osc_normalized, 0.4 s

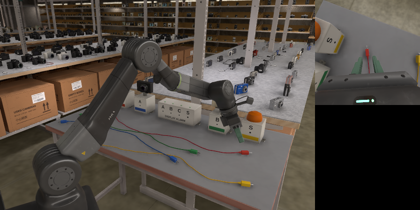R 769 -40 80, 35 -23 -91, -55 -84 0, 30. Base. Camera 42 -687 570, 43 83 -35, 89 -46 0

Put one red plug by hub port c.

[0.079, -0.052, -0.220, -0.001, 0.004, 0.024, 0.46, 0.000, 0.000, 0.000]
